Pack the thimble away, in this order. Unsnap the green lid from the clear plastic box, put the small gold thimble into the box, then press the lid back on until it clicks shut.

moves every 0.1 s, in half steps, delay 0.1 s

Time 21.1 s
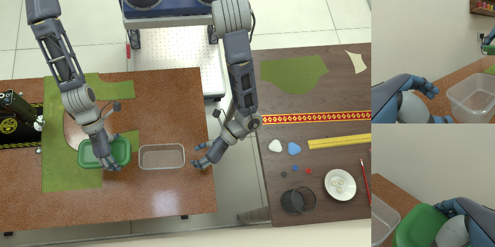C570 R454725302536593492504490401081t514482599i519589604m504587606r490587603e413643399 L518739304429571499520522595040t513487605i520435606m505434605r492466556e538655380

L505498497483518472500t500493499i500504499m500504499
L504498499483518471500t500501500i500499500m500501500r500500501
L502498499483518471500i500499500r500500501e475496501
L502498499483518471500
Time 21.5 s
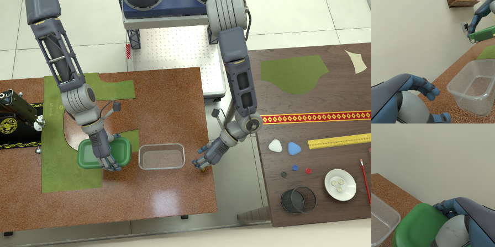C570 R454725302536593492504490401081t514482599i519589604m504587606r490587603e413643399 L519740303446584497538528588034t513483604i520437605m505436605r492466555e534654381

L504498499483516471500
L505496497483516471500
L502498499483518472500
L502500499483518472500
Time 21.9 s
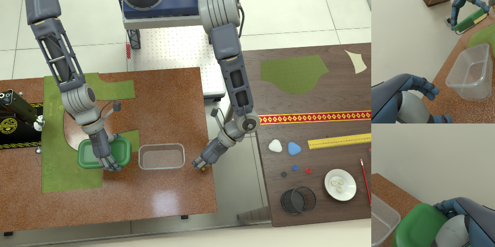C570 R454725302536593492504490401081t514482599i519589604m504587606r490587603e413643399 L521740302465593491555528578038t513486604i520435605m505435605r492466556e529652381

L504500499483516471500
L504500499483516471500
L504500499483516471500
L504500501483518471500
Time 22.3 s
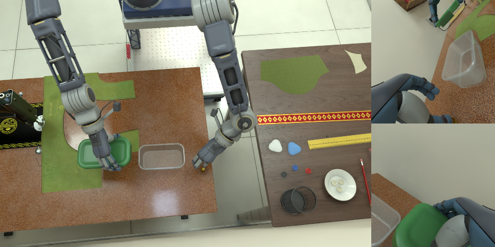C570 R454725302536593492504490401081t514482599i519589604m504587606r490587603e413643399 L522741301484597482571524567038t513486604i520435605m505435605r492466556e525650382

L504498501485516473500
L502500501486514475500
L502500501487512478500
L504500501490510483500
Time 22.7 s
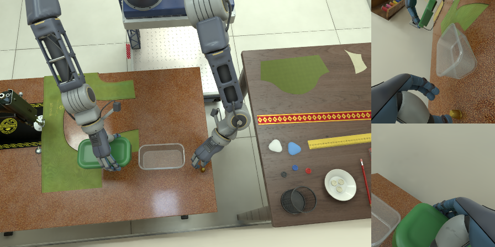C570 R454725302536593492504490401081t514482599i519589604m504587606r490587603e413643399 L523741301501596472582516556038t513486604i520435605m505435605r492466556e521649383

L502500501491508487500
L502500501494506490500
L502498501497504495500
L499498502499502498500
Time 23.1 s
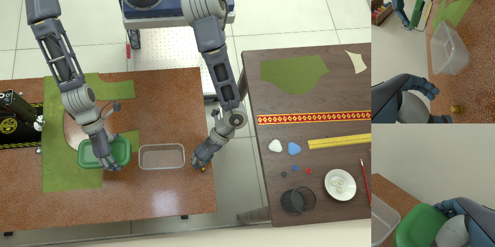C570 R454725302536593492504490401081t514482599i519589604m504587606r490587603e413643399 L524741300508594466586511550038t513486604i520435605m505435605r492466556e518648384

L499498502
hold
L502500501
Ri498482504r501495501 L502512494
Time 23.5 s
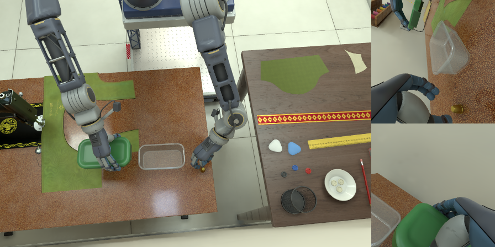C570 R454725302536593492504490401081t514482599i519589604m504587606r490587603e413643399 L524741300508594466586510550038t513486604i520435605m505435605r492466556e518648384

L501528490
L502536486e502542486
L502536486
L503532488
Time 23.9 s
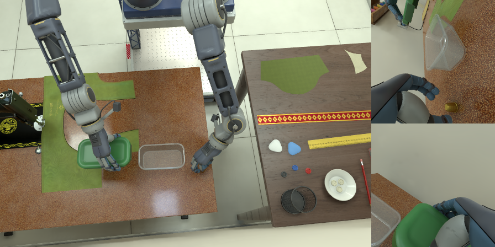C570 R454725302536593492504490401081t514482599i518590604m503587606r490587603e413643399 L524748297508594466586510549038t513486604i520435605m505435605r492466556e519654382

L505526491
L502520494
L501512496
L501506498
